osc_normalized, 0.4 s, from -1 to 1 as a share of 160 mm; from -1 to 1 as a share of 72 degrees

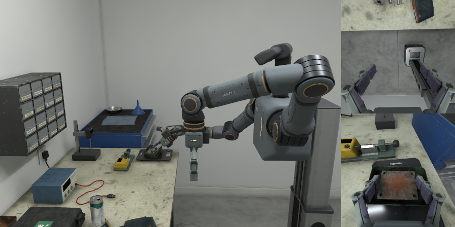R 664 -555 48, 78 -12 -62, -15 -99 0, 89. L 402 336 339, 0 0 -100, 0 -100 0, 106. Camera 407 1204 767, 7 -96 -26, -100 -7 -2

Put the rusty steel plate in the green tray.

[-0.003, 0.005, -0.053, 0.000, 0.000, 0.000, -0.50, 0.000, 0.000, 0.000, 0.000, 0.000, 0.000, -1.00]
